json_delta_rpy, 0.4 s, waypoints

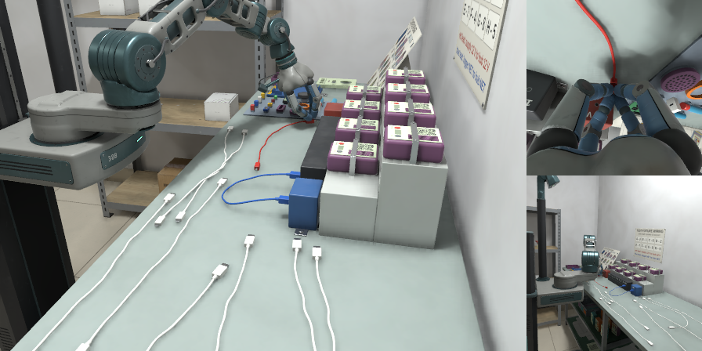R 504 516 843, 41 13 -90, 28 93 26, 6, tips 0 -14 158, 13 0 158, 0 10 158, -9 0 157. Base. Camera 743 -795 1276, -26 86 -44, 96 28 -1

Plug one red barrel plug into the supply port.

{"arm": {"position": {"x": 6.9, "y": -3.2, "z": 57.4}, "rotation": {"roll": -1.1, "pitch": 5.2, "yaw": -7.3}, "grip": 0.00, "thumb": {"thumb_x": 0.0, "thumb_y": 9.6, "thumb_z": -4.5}, "index": {"index_x": -14.7, "index_y": 0.0, "index_z": -7.6}, "middle": {"middle_x": 0.0, "middle_y": -12.0, "middle_z": -6.7}, "ring": {"ring_x": 11.9, "ring_y": 0.0, "ring_z": -6.4}}}
